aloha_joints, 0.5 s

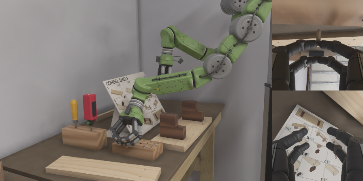R joints -10 -21 56 86 120 147 31, 458 -132 220, 14 2 -99, -17 99 0, 39, tips 18 -28 147, 18 27 147, -18 27 147, -18 -27 147. L joints -1 24 0 57 112 80 148, 621 350 67, 29 65 -71, -92 40 0, 2, tips 18 10 130, 18 -8 131, -18 -6 130, -18 6 130. Torso joints 835. Base. Camera 481 1224 420, 9 -98 -17, -100 -9 -4
[-0.022, 0.423, 0.004, 0.989, 1.958, 1.399, 2.579, 0.01, 0.018, 0.010, 0.130, 0.018, -0.008, 0.131, -0.018, -0.006, 0.130, -0.018, 0.006, 0.130, -0.175, -0.367, 0.969, 1.505, 2.096, 2.570, 0.533, 0.31, 0.018, -0.028, 0.147, 0.018, 0.027, 0.147, -0.018, 0.027, 0.147, -0.018, -0.027, 0.147, 0.835, 0.000, 0.000, 0.000]

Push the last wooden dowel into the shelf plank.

[-0.023, 0.426, -0.001, 1.001, 1.957, 1.412, 2.563, 0.00, 0.018, 0.007, 0.129, 0.018, -0.002, 0.127, -0.018, -0.001, 0.127, -0.018, 0.002, 0.127, -0.175, -0.375, 1.004, 1.492, 2.067, 2.606, 0.504, 0.31, 0.018, -0.027, 0.146, 0.018, 0.027, 0.147, -0.018, 0.027, 0.147, -0.018, -0.028, 0.147, 0.826, 0.000, 0.000, 0.000]
